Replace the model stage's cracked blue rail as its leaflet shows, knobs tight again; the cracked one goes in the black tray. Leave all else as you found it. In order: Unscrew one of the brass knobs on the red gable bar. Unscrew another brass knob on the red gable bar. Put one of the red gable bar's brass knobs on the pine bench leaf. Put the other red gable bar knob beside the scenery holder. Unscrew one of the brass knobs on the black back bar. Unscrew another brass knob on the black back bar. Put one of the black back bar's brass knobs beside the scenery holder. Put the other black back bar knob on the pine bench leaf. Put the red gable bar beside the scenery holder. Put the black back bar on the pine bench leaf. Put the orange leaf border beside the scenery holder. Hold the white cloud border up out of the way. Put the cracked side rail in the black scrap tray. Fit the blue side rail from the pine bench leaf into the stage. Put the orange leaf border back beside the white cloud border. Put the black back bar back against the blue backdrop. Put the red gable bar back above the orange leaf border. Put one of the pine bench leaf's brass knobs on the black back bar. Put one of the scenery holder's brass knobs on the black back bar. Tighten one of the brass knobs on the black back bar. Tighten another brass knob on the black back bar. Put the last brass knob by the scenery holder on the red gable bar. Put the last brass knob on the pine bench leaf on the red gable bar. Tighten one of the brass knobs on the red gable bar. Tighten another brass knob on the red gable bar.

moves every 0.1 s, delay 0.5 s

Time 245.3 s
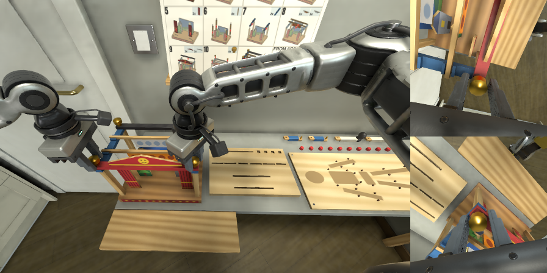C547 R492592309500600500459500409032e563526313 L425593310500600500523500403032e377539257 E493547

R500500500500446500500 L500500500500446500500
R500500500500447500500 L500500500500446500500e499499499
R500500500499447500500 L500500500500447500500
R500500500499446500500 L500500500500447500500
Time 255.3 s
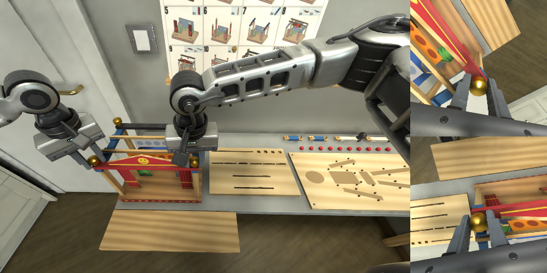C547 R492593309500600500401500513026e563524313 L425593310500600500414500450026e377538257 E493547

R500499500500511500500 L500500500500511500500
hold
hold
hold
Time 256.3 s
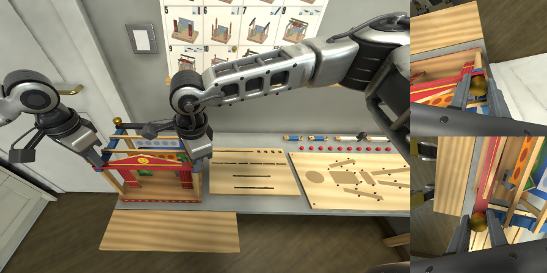C547 R492593309500600500457500590026e563523312 L425593310500600500411500545026e377537257 E493547

R500498500500455500506 L500500499500455500506
R500499499500447500500 L500500500500447500500
R500501499500446500500 L500500500500446500500
R500501500500446500500 L500500500500446500500
R500500500500447500500 L500500500500447500500e500498500
R500500500500447500500 L500500500500447500500
R500500500500446501500 L499500500500446500500
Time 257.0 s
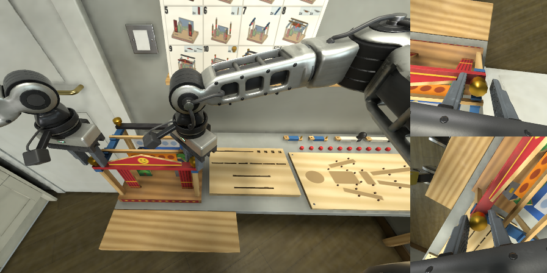C547 R492592309500600500417500555032e563524313 L425593310500600500400500493032e377538257 E493547

R500500500500446501500 L499500500500446500500
R500500500500446500500 L500499500500446501500
R500500500500446500500 L501500500500447500500
R500500500500447500500e499498500 L501500500500447500500e500499501
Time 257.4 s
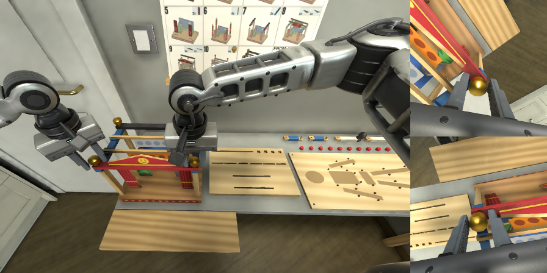C547 R492592309500600500403500478032e563525313 L425593310500600500437500423032e377538256 E493547

R500500500500447500500 L500500500500446500500
R500500500500446500500 L500500500500446500500
R500500500500446500500 L500500500500446500500
R500500500500446500500 L500500500500446500500
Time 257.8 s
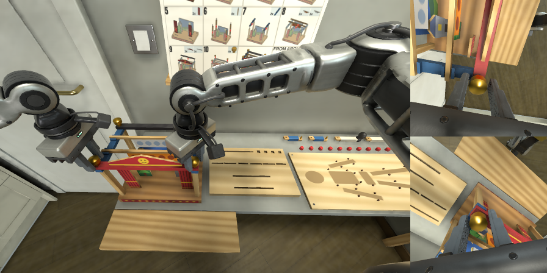C547 R492592309500600500450500413032e564526313 L425593310500600500513500401032e377540256 E493547

R500500500500446500500 L500500500500447499500e501499501
R500500500500447500500 L500500500500447499500
R500500500500447500500 L500500500500446500500
R500500500500446500500e500498500 L500500500500446500500
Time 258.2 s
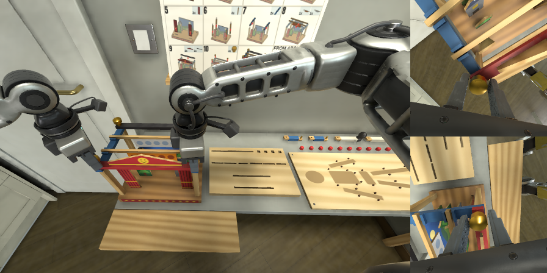C547 R492592309500600500529500404032e564526313 L425592310500600500581501442032e377540257 E493547

R500500500500446500500 L500500500500447500500
R500500500500447500500 L500500500500447500500
R500501500500447500500 L500500500500446500500
R500500500500446500500 L500500500500446500500e499499499
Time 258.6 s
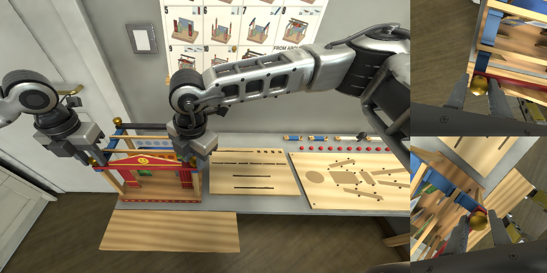C547 R492592309500600500589500455032e564527313 L425593310500600500598500519032e377540256 E493547

R500500500500446500500 L500500500500446500500
R500500500500446500500 L500500500500446500500
R500500500500446500500 L500500500500447500500
R500500500500454500484 L500500500500454500484
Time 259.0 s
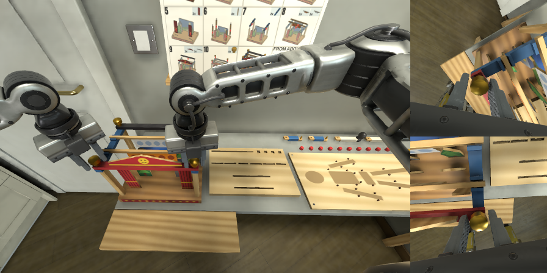C547 R492593309500600500594500534032e564527313 L425593310500600500553500585032e377541256 E493547

R500500500500492500500 L500500500500492500500
R500500500500533500500e500497500 L500500500500533500500
R500500500500551500500 L500500500500551500500
R500500500500555500500 L500500500500554500500
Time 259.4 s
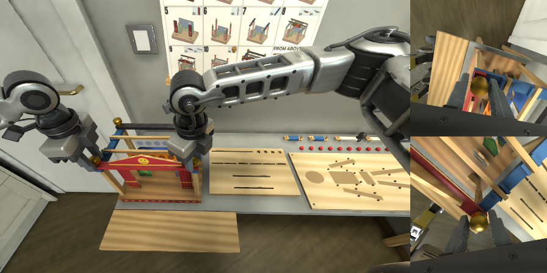C547 R492592309500600500539500592032e564527313 L425593310500600500475500597032e377542256 E493547

R500500500500555500500 L500500500500555500500e499496500
R500500500500555500500 L500500500500555500500
R500499500500555500500e500497500 L500500500500555500500
R500499500500555500500 L500500500500555500500
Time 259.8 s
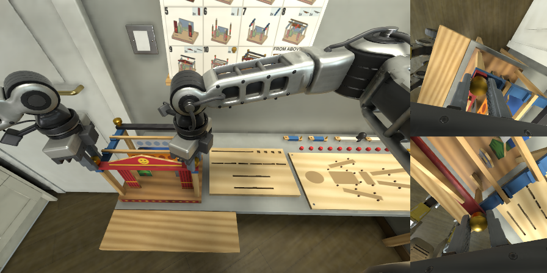C547 R492593309500600500562500578025e564527313 L425593310500600500501500600026e377542256 E493547

R500499500500554500500 L500500500500555500500
R500499500500554500500 L500500500500554500500
R500499500500555500500e500498500 L500500500500554500500
R500499500500555500500 L500500500500555500500
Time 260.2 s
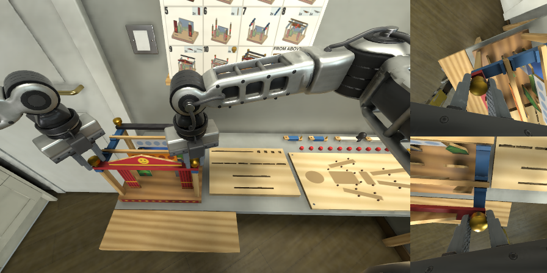C547 R492593309500600500600500506025e564527313 L425593310500600500575500566026e377541256 E493547

R500499500500555500500 L500500500499555500500
R500499500500555500500e500498500 L500500500499555500500
R500499500500555500500 L500500499500555500500
R500499500500554500500 L500500499500554500500
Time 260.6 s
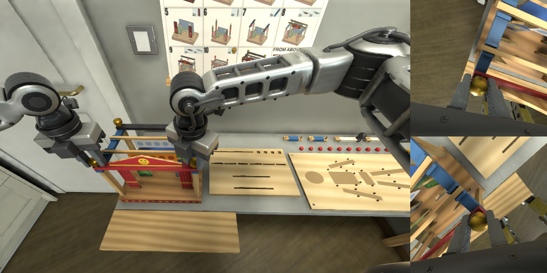C547 R492593309500600500572500431025e564527313 L425594310500600500599500490026e377541256 E493547

R500499500500554500500 L500500499500554500500
R500499500501555500500e500496500 L500500500500555500500e499496501
R500499500501555500500 L500500500500555500500
R500499500500555500500 L500500500500555500500
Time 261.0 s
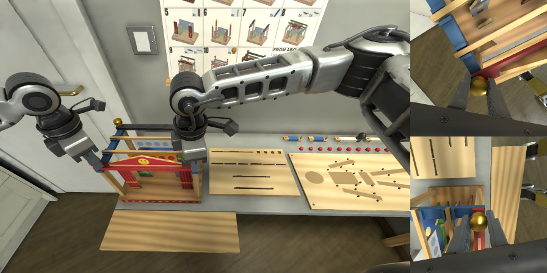C547 R492593309500600500508500400025e563527313 L425594310500600500567500426026e377541256 E493547

R500499500500555500500 L500500500500555500500
R500499500500554500500 L500500500500556500500
R499499500500554500500e499497500 L500500500500556500500
R499499500500555500500 L500500500500556500500
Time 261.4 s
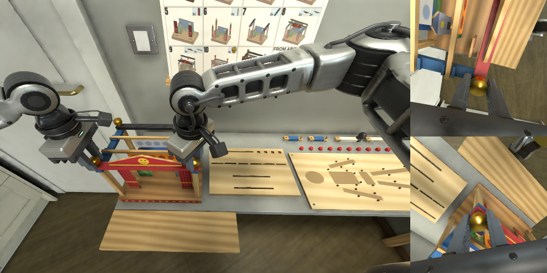C547 R492592309500600500425500434025e563525313 L425593310500600500481500402026e377538256 E493547

R500499500500556500500 L500500500500556500500e500495501
R500499500500552500500 L500500500500552500500
R500499500500533500500 L500500500501533500500
R499499500500513500500 L500500500500513500500
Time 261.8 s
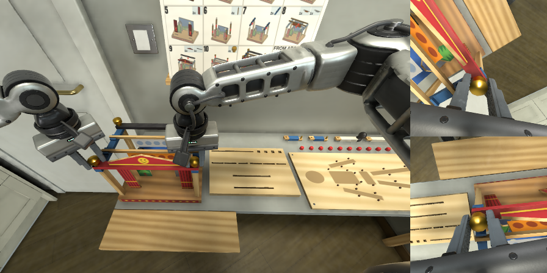C547 R492592309500600500401500510025e563525313 L425593310500600500415500447027e377539256 E493547

L500500500500503500500
hold
R500500500500503500500 L500500500500503500500
R500500500500518500500 L500500500500518500500
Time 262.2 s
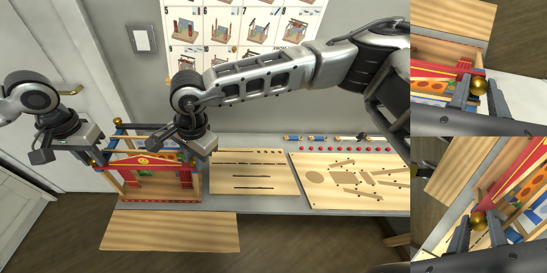C547 R492592309500600500429500571026e563525313 L425593310500600500401500513026e377537256 E493547

R500500500500531500500 L500500500500531500500
R500500500500523500500 L500500500500523500500
R500500500500509500500 L500500500500509500500
hold
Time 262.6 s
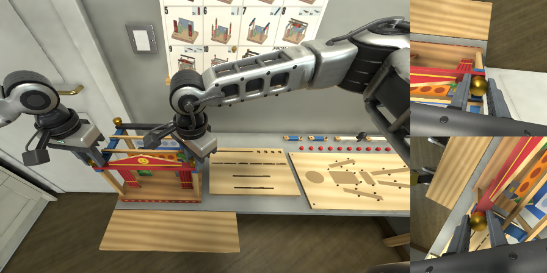C547 R492592309500600500432500573026e563524313 L425593310500600500401500516026e377537257 E493547

hold
hold
hold
hold
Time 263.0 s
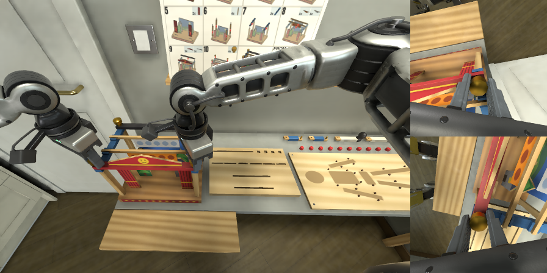C547 R492592309500600500456500590026e563524313 L425593310500600500410500544026e377538257 E493547

hold
R500500500500501500515 L500500500500501500515
R500500500500501500510 L500500500500501500510
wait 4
R500492500 L500491500
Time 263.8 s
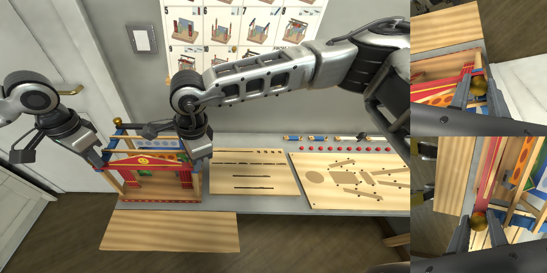C547 R492592309500600500457500590040e563525313 L425593310500600500411500545041e377538257 E493547

R500477500 L500476500
R505467499500498500528e507478496 L495467498500495500528
R515466496500496500500e516478494 L486467496500487500500
R524470491500495500500e526486493 L476470491500482500500
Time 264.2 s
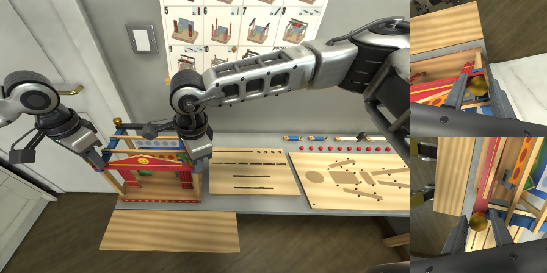C547 R492592309500600500457500590035e563525313 L425593310500600500411500545036e377538257 E493547

R532475485500494500500e533489490 L467474486500480500500
R535479482500494500500 L464479483500482500500
R533482483500494499500 L466482485500487500500
R527486487499495499500 L472486489499492500500
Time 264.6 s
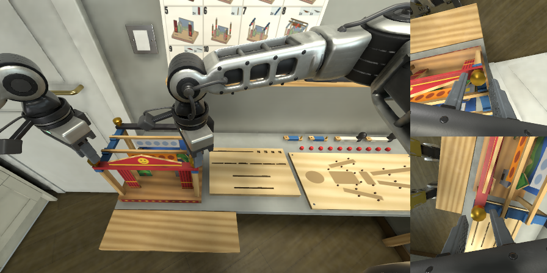C547 R494582309500600500455500589053e567517311 L423582310500600500408500540061e376533255 E493547

R521490490499496500500 L478490493499495500500
R513494494 L486493495500497500500
R506498498500499499500 L494497498
hold
